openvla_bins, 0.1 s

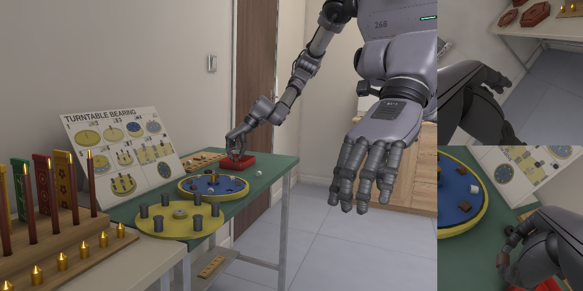R 66 45 1264, 0 98 19, -100 0 0, 5, tips 15 33 124, 22 60 125, 5 45 63, -12 43 56, -28 40 51. L 212 67 472, -1 98 20, 79 -11 60, 96, tips 15 12 123, 26 -105 124, 5 -106 125, -16 -106 122, -40 -102 103. Base. Camera 360, 1 -98 -19

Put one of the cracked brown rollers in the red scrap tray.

130 126 144 128 159 134 0 128 128 128 128 128 128 128 128 128 128 128 128 128 128 128 128 128 128 128 128 128 255 128 128 128 128 128 128 128 128 128 128 128 128 128 128 128 128 128 128
